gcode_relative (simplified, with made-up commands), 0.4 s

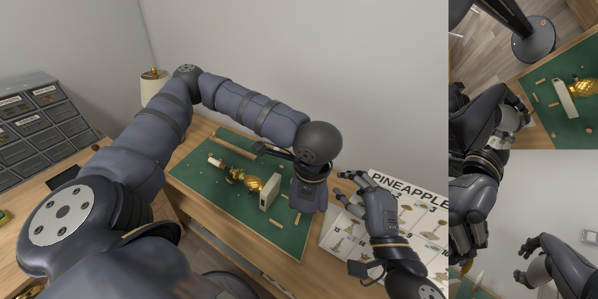R 497 -48 239, 62 63 -46, 48 15 86, 30, tips 15 24 125, 24 69 125, 6 69 125, -10 40 67, -21 39 60. L 422 31 220, 70 -2 -71, 68 33 66, 0, tips 15 -37 125, 16 -53 126, 7 -43 71, -10 -40 64, -21 -40 58. Base. Camera 113 51 611, 55 44 -71, 63 -78 0

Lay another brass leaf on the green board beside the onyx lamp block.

T2 G91 G1 X0.0 Y0.4 Z-5.5
